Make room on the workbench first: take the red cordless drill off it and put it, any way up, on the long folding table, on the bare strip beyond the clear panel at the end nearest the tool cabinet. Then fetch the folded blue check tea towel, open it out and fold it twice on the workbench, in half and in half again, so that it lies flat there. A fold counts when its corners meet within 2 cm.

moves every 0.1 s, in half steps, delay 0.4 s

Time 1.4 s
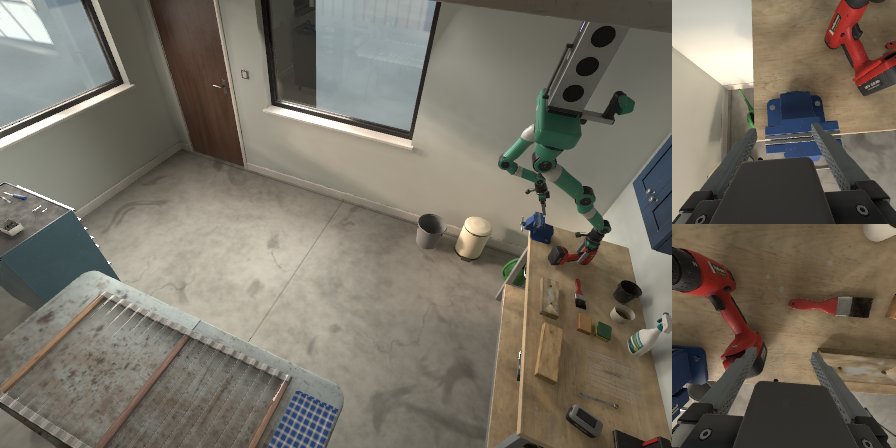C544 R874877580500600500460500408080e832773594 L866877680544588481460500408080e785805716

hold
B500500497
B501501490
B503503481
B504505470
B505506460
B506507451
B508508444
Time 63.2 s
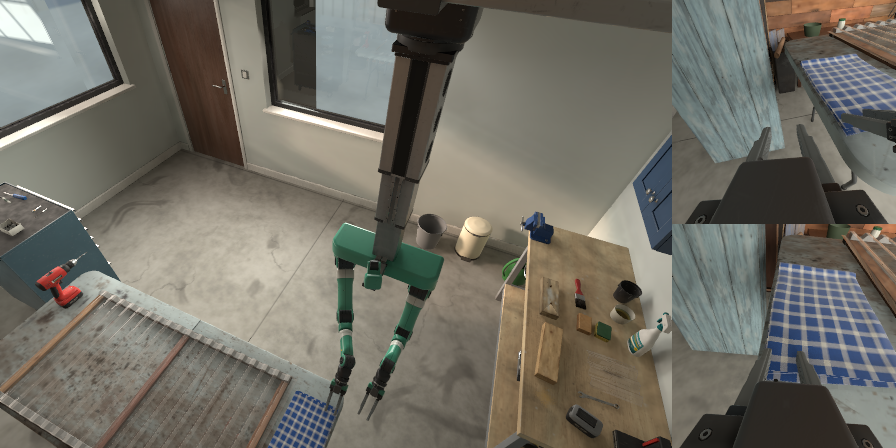C544 R513951387469564430408500540036e530905491 L551939380455552427415500553036e608918477

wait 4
R500504500
R500506500
R500508500
R500508500
R500510500
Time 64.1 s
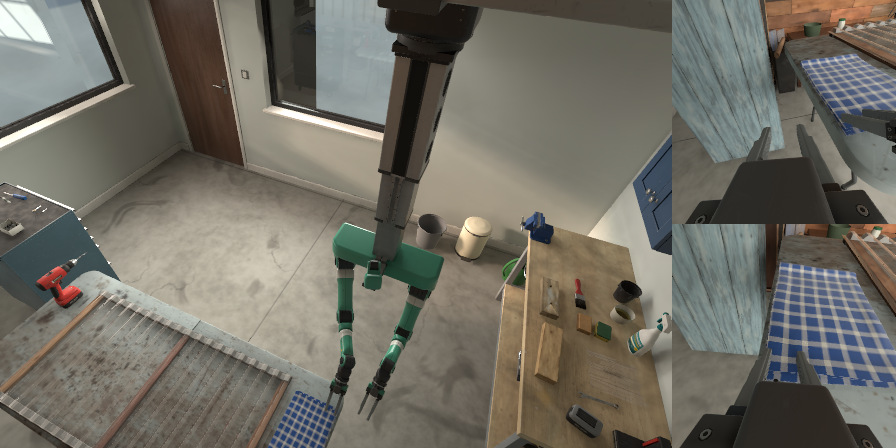C544 R513951387469564430408500540036e530905491 L551939380455552427415500553036e608918477

R500510500
R500512500
R500500500500500500500
hold
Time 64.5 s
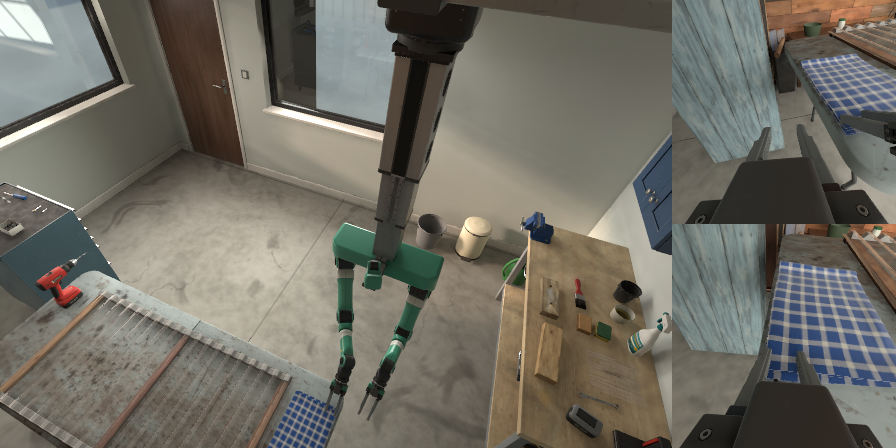C544 R513952387469564430408500540036e530905491 L551939380455552427415500553036e608918477

R501500502502500499500
hold
hold
hold
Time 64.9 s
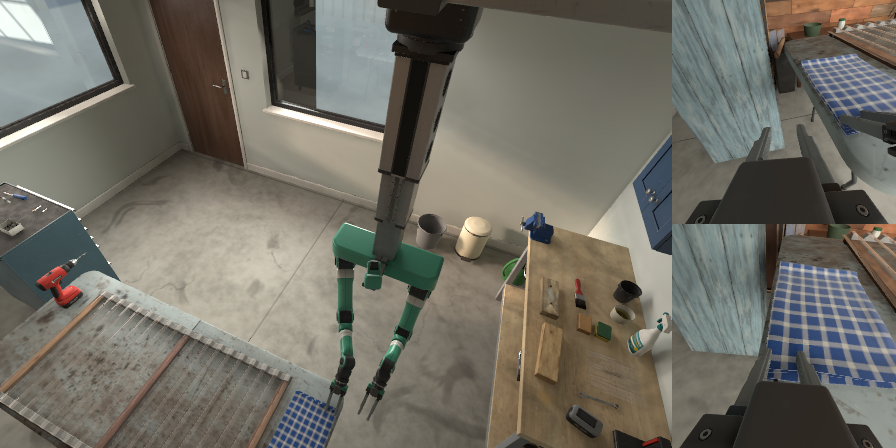C544 R513952387469563429408500540036e530905491 L551939380455552427415500553036e608918477

R501502502500500500490
R499502502502500501500
hold
hold
hold
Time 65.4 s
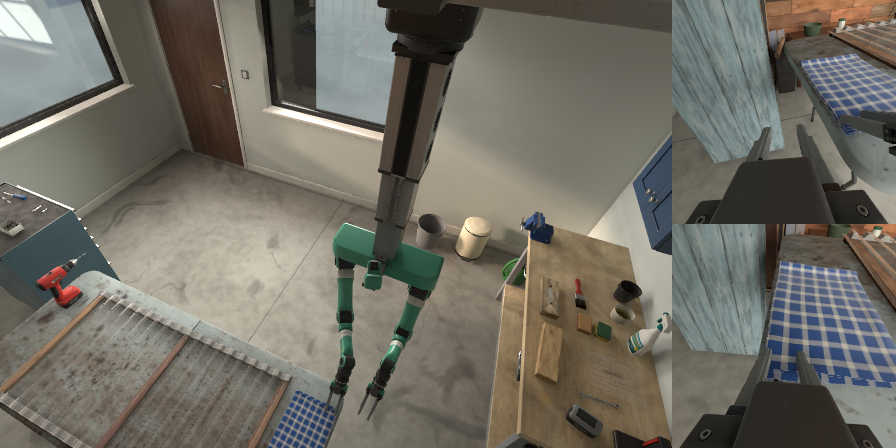C544 R513952387469564430408500540036e530905491 L551939380455552427415500553036e608918477

R500500500500500500490
R500502500500500500490
R500502500500500500493
hold
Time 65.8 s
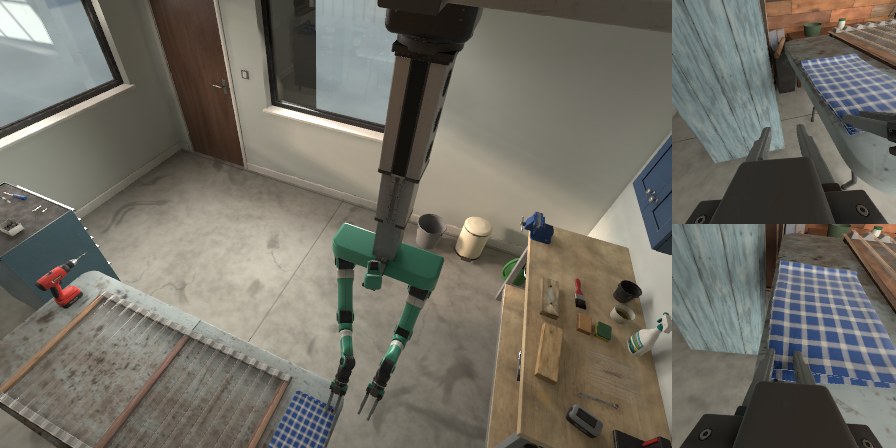C544 R513952387469564430408499540026e530905491 L551939380455552427415500553036e608918477

hold
R498500501500500500503
R498500501500500500495
R498502501500500500494
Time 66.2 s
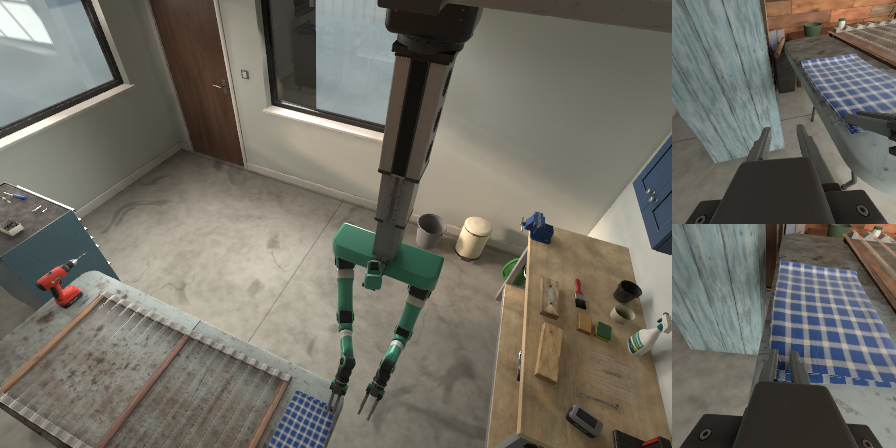C544 R513952387469564430408499540016e530905491 L551939380455552427415500553036e608918477

R500502500500500500494
hold
hold
hold
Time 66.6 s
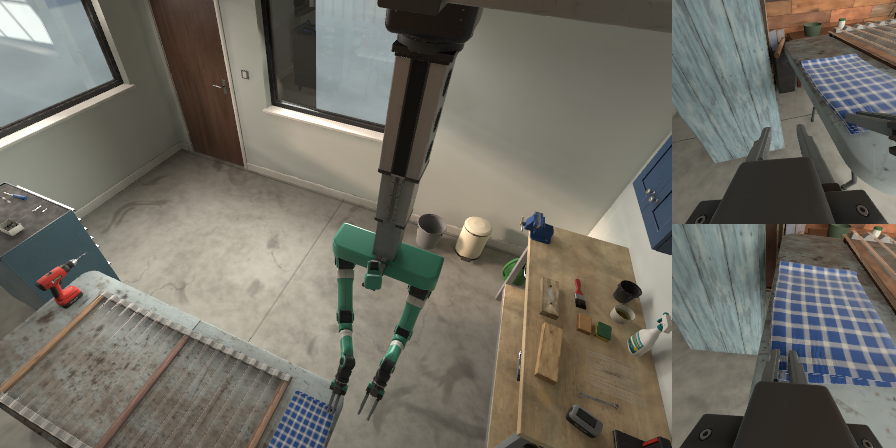C544 R513952387469564430408499540012e530905491 L551939380455552427415500553036e608918477

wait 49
R497490505498500501500
R492476508496500501500
R487462512492502502500
R480456511490502503495 L496500501
R473458515489506499500 L490500503
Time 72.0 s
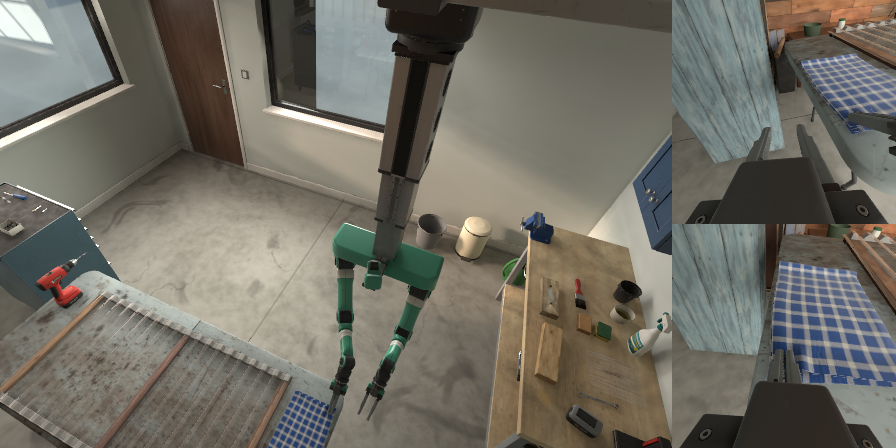C544 R513952387469564430408499540002e530905491 L551939380455552427415500553036e608918477

R464462520485508491500 L483500506500498500500
R449468528483514484500 L472502511500496500500
R438470531481518476500 L462502514500496500500
R428472535480520472500 L455504516500494500500
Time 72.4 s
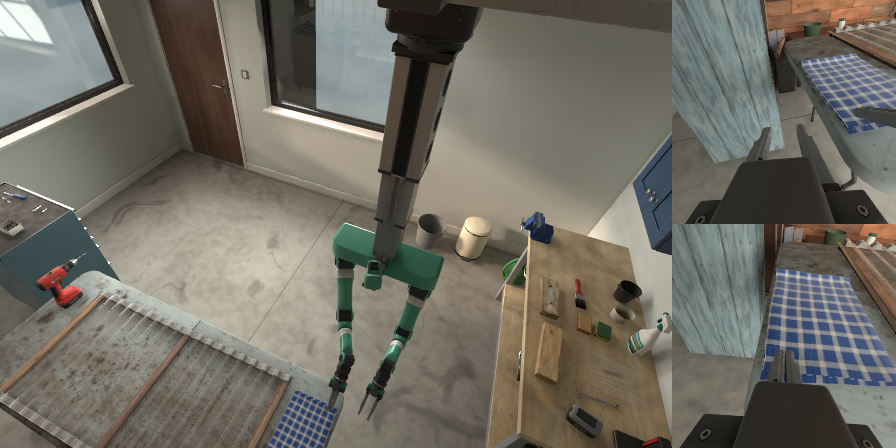C544 R511948389468562428409500541001e530907494 L551939380455552427415500553036e608918477

R427474536477522469500 L453504516
R425474538477522469500 L451502517500494500500
R425474538477524469500 L453502516500494500500
R423474537477524469500 L453502516500494500500
